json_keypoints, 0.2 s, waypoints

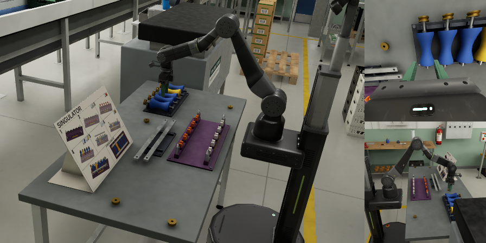R 644 -73 120, 0 0 -100, 1 -100 0, 45. Base. Camera 82 1790 916, 21 -87 -44, -96 -28 9
{"arm": {"points": [644.1, -72.6, 239.8, 643.6, -40.1, 119.7, 643.9, -105.5, 119.8]}, "base": [0.0, 0.0, 0.000]}

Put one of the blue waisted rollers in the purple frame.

{"arm": {"points": [657.6, -77.4, 220.0, 657.4, -45.3, 99.9, 657.2, -110.6, 100.2]}, "base": [0.1, -0.7, 0.000]}
